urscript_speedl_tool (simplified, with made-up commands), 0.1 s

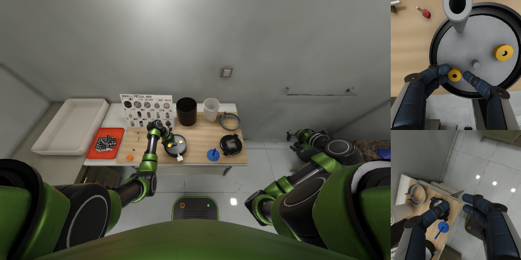R 497 606 301, 15 94 31, 45 22 -87, 24, tips 0 -21 145, 12 20 146, -12 20 146. L -194 894 424, -7 100 1, 97 7 -23, 25, tips 0 22 144, 12 -20 146, -12 -20 146. Base. Head 0 58. Camera 1822, 0 85 53, 100 0 0

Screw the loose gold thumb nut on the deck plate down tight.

right: speedl(in_tool([0.000, 0.000, 0.000, 0.00, 0.00, 0.00]), a=5)
right: rq_move(205)
right: set_thumb([0.000, 0.000, 0.000])
right: set_index([0.000, 0.000, 0.000])
right: set_middle([0.000, 0.000, 0.000])
left: speedl(in_tool([0.006, -0.010, 0.000, -0.04, -0.14, -2.04]), a=5)
left: rq_move(204)
left: set_thumb([0.000, -0.010, 0.002])
left: set_index([0.000, 0.000, 0.000])
left: set_middle([0.000, 0.000, 0.000])
set_base([0.000, 0.000, 0.00])
set_head([0.00, 0.00])
